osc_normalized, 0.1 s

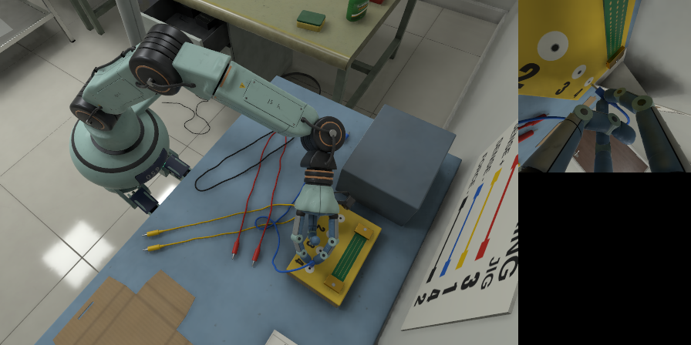R 680 -33 81, 41 -78 -46, 30 -37 88, 16, tips 0 28 101, 10 2 146, -9 1 146. Base. Camera 723 -209 744, -33 37 -87, 81 58 -6

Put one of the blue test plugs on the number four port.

[-0.002, -0.002, -0.002, 0.000, 0.000, 0.000, 1.00, 0.000, 0.000, 0.000, 0.000, 0.000, 0.000, 0.000, 0.000, 0.000, 0.000, 0.000, 0.000]
